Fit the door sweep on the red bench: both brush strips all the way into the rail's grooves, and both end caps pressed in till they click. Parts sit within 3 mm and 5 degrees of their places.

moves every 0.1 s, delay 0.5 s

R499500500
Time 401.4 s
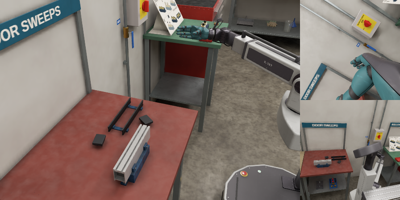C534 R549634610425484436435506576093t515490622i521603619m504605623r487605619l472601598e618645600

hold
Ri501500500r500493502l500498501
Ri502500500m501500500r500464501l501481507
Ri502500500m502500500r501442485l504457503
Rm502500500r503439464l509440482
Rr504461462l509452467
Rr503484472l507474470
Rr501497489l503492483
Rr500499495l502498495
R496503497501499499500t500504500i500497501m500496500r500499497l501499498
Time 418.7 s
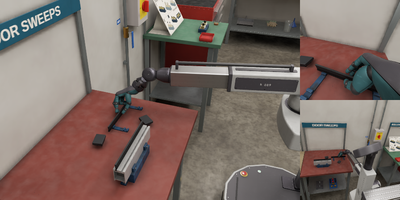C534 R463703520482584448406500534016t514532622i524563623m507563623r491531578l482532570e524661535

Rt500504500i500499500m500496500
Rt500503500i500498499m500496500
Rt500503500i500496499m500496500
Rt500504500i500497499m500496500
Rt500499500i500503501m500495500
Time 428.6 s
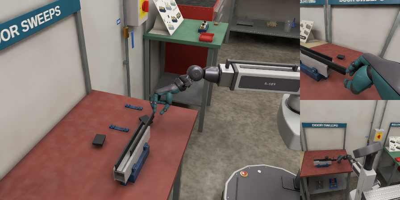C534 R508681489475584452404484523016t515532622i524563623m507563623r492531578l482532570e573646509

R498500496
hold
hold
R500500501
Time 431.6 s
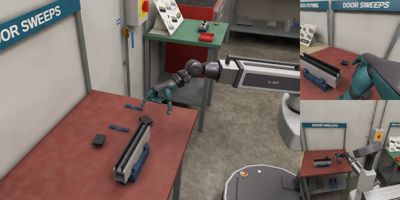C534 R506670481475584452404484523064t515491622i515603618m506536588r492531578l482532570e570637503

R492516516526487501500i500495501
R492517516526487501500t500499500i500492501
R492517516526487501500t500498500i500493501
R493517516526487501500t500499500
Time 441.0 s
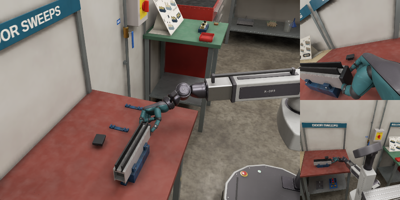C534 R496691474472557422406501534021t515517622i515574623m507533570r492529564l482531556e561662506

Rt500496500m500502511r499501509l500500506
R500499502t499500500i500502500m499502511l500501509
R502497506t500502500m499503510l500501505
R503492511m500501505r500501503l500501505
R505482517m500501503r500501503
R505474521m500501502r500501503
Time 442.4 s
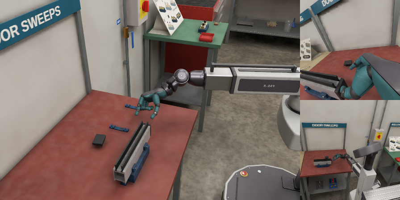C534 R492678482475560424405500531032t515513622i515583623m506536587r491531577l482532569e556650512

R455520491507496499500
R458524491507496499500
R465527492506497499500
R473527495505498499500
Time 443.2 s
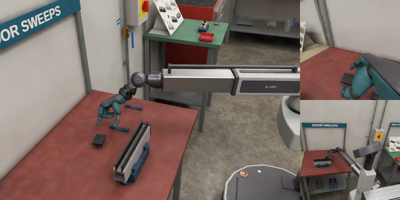C534 R452687474489578438401500517032t515513622i515583623m506536587r491531578l482532570e510650504

hold
R500507501
R500514502
R500516502
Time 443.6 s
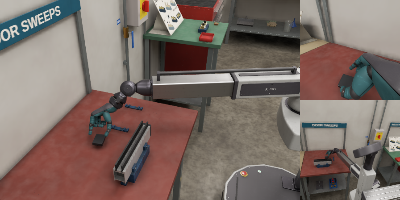C534 R444697472492580441401500515032t515513622i515583623m506536587r491531578l482532570e502657502

R500514502
R500509502
hold
hold
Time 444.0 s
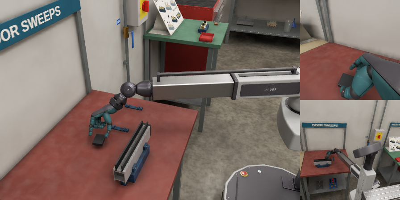C534 R444699472491580441401500515032t515513622i515583623m506536587r491531578l482532570e502659502

hold
hold
hold
hold
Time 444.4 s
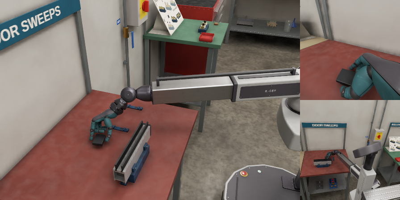C534 R444705473491580441401500515032t515513622i515583623m506536587r491531578l482532570e502664502

R501499501
hold
R500499501
hold
Rt500501500
Rt500505500i500497500
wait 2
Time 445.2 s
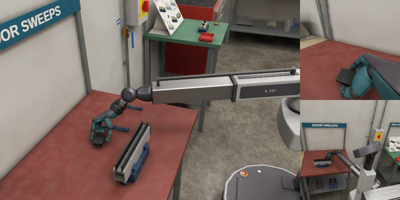C534 R444704473491580441401500515032t515513622i515583623m506536587r491531578l482532570e502664502

Ri500497500
Ri500496500
hold
Rt500501500i500497500
Rt500502500i500495500
Rt500503500i500495500
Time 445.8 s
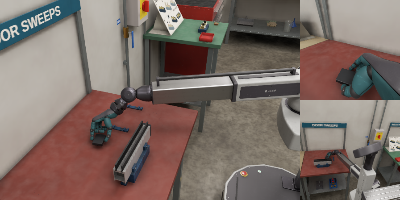C534 R444704473491580441401500515026t515517622i515580623m506536587r491531578l482532570e502664502

Rt500500499i500498500
Rt500507498i500493499m500499499r500500499l501500500
Rt501513497i501486498m500498496r500499496l501499497
Rt501518496i501482497l502499496
R500499501i502483497m500498496r500499496
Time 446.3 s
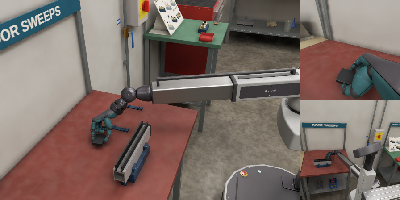C534 R444704473491580441401500515023t515518622i516575623m506536587r491531578l482532570e502664502

R500495501t501518496m500498496r500499496l502500496
R500490501m500498496r500499496l501499496
R500483501m500499496r500499496l501499496
R500478501m500499496r500499496l501499496
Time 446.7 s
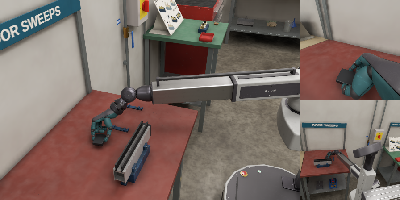C534 R444704473491580441401500515021t515518622i515573623m506536586r492531577l482532569e502664502

R500480501m500499496r500499496l501500497
R501487501t502518496m500499496r500499496l500500497
R501494501m500499496r500499496
R500497501
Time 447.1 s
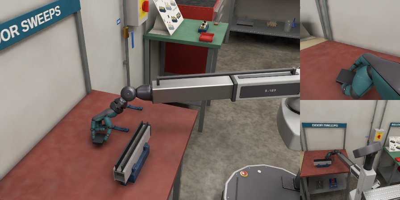C534 R444702473491580441401500515019t515519622i515572623m506533581r492530573l483531564e502662502

Rm500500497r500500497l500501499
hold
B500501500
Rm500501498r500501498 B504507500
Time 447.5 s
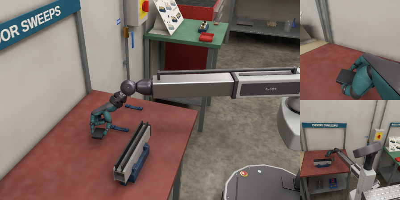C534 R445695473491581441401500515019t515519622i515572623m507532576r492528568l484530559e502655502

B510518500
R498502499 B515529500
B520539500
B525547500
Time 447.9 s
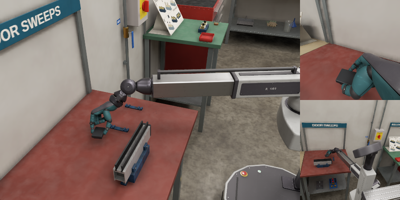C534 R445694473491580441401500515018t515519622i515572623m507532572r492528565l483531557e502655502

B527552500
B527553500
B526549500
B523543500
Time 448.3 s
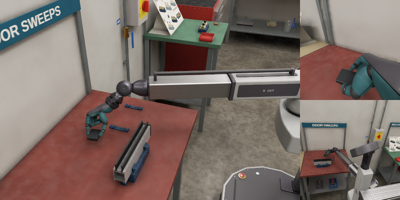C534 R439694467491580441401500515019t515519622i515572623m507533570r492529564l483531557e496655496

B518535500
B513525500
B506512500
hold
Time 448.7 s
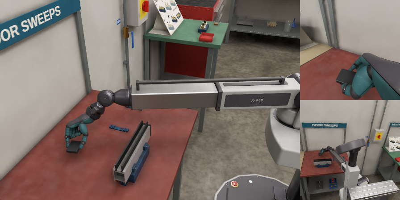C534 R421695449491581441401500515019t515519622i515572623m507533570r492529564l483531557e478655479

hold
hold
hold
hold
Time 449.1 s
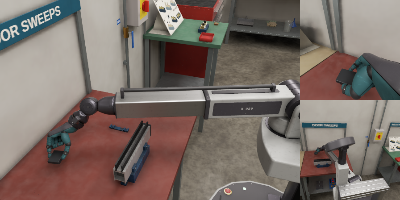C534 R408695437491581441401500515019t515519622i515572623m507533570r492529564l483531557e466655467

hold
R504499498503500499500
R509498493507501498500
R517496487513501497500
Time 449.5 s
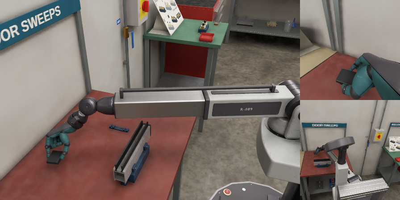C534 R408694437491580441401500515019t515519622i515572623m507533570r492529564l483531557e466655466

R524496481519502495500
R529496477523502494500
R531495475525502493500
R532495475527503493500
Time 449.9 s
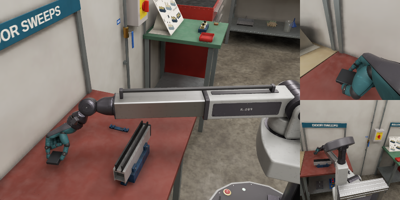C534 R409695436492582443401501515019t515519622i515572623m507533570r492529564l483531557e466654465

R532495474527503493500
R532495474527503492500
R532497474527502492500
R532497474527502493500
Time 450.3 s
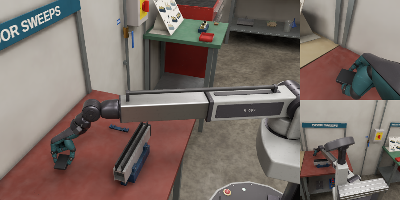C534 R419694429496594466402502518019t515519622i515572623m507533570r492529564l483531557e473647448

R532498474527503493500
R532498473527503492500
R532499474527503492500
R532499474527503492500
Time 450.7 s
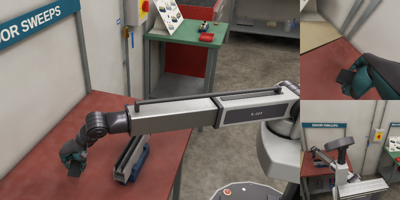C534 R433692419505600505403504524019t515519622i515572623m507533570r492529564l483531557e482641422

R532499476526503492500
R533502483522502493500
R533504492516502495500
R525505500509501497500
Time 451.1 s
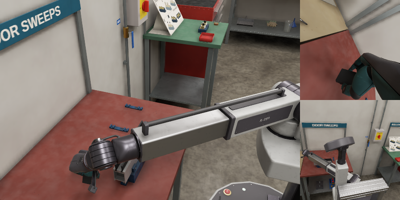C534 R447690409515589542404503529019t515519622i515572623m507533570r492529564l483531557e489643395

R515504504
R507502504
R502501502500501499500
hold
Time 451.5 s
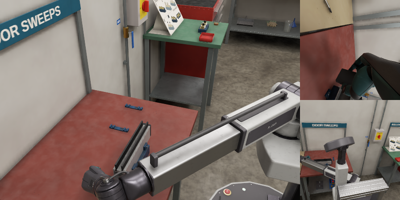C534 R462689400525566571406500533019t515519622i515572623m507533570r492529564l483531557e497652373

hold
hold
hold
R499500501
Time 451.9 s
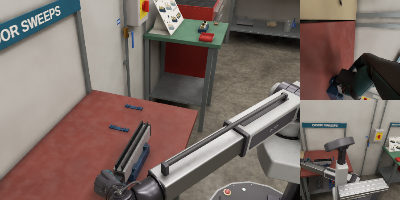C534 R470691401527560576406500533019t515519622i515572623m507533570r492529564l483531557e504656371

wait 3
R499500505500499500500
R499500508
R500500508501499499500
R501500507
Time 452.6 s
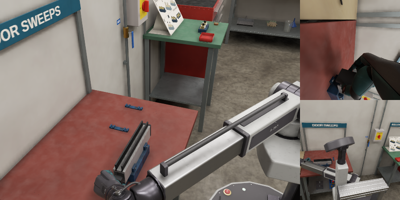C534 R470691401528559576406500534019t515519622i515572623m507533570r492529564l483531557e503656371

R502500507500500500500
R502500507
R502500507
R502500507
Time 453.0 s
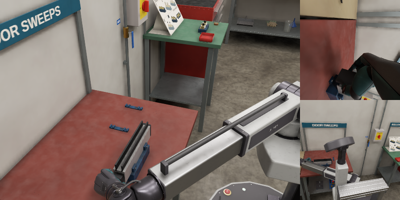C534 R470691403527559576406500533019t515519622i515572623m507533570r492529564l483531557e503656372

R502499507
R501499506
R501500505
R501500505t500517496r500500498
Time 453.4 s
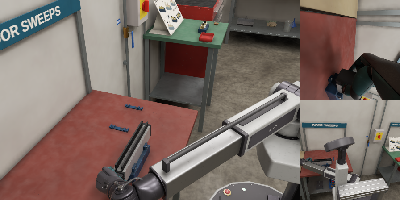C534 R471691405527559576406500533019t515519622i515572623m507533570r492529564l483531557e504657375

hold
hold
R500500503
R499500501
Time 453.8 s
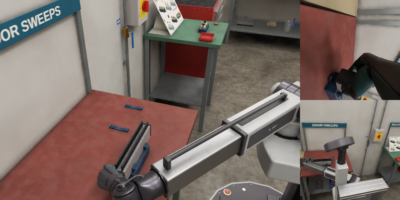C534 R471691407527559576406500533019t516519622i516572623m507533570r492529564l483531557e505657377

R499500500
R499500499
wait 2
Rt500513497i501488498
Rt500504500i500496500r500500499
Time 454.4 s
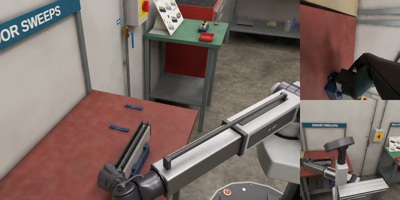C534 R471691407527559576406500533019t516518622i516572623m507533570r492529564l483531557e505656377

Rt500499500i500501500r500500499
Rr499500500
R499500501t500499500r499500500
Ri500501500r500500499
Rt500497500i500503500r500500499
Rt501494499i500508500m500500504r500500503l500500504
Rt501491500i500511500m500501506
Rt500494500i500509500m500502511r499501509l500500509
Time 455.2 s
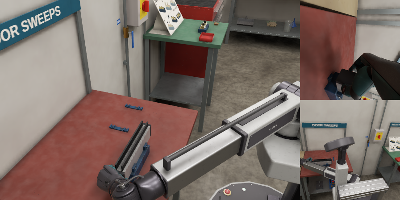C534 R471691407527559576406500533022t515517622i515574623m507533570r492529564l483531557e505657376

Rm500502511
Ri500502500m500502509l500501508
R499499500m500502506r500501503l500501506
R498497497i500501500r500501503l500501504
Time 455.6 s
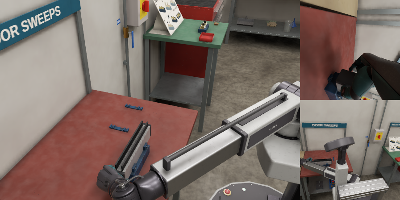C534 R471691407527559576406500533029t515512622i515579623m507533572r492529566l482531558e505657376

R497492493
R495482488r500501502l500501502
R493472485
R494462488
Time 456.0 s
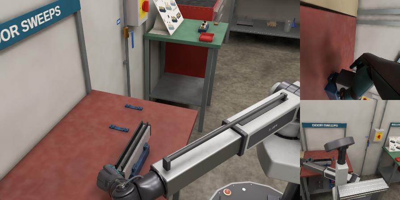C534 R471691407527559576406500533038t515508622i515586623m507535584r491530575l482531567e505657376

R496456492
R498457495
R498462496
R498473497
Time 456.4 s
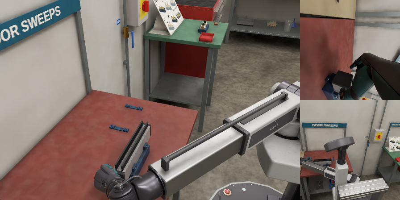C534 R469685402527559576406500533039t515508622i515587623m507536586r492531578l482532570e504653373

R499484498
R499492500
hold
hold
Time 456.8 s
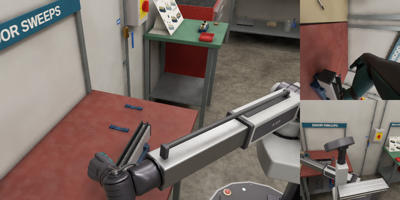C534 R468667398527559576406500533039t515508622i515587623m507536586r492531579l482532571e502638369

hold
hold
hold
hold
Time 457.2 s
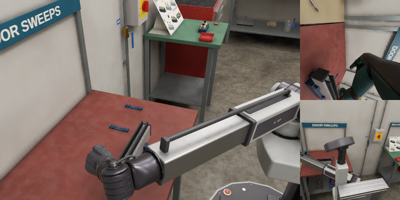C534 R468661397527559576406500533039t515508622i515587623m507536586r492531579l482532571e501630367

hold
hold
hold
hold
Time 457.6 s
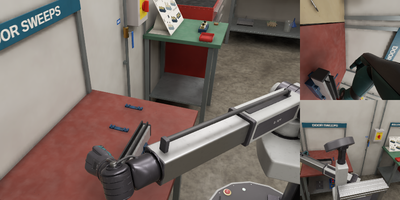C534 R468661397527559576406500533039t515508622i515587623m507536586r492531579l482532571e501630367

hold
hold
hold
hold
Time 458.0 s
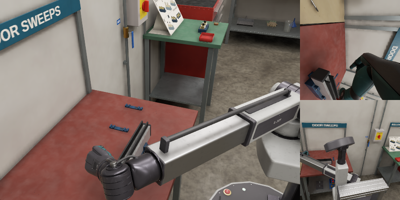C534 R468661397527559576406500533039t515508622i515587623m507536586r492531579l482532571e501630367

done
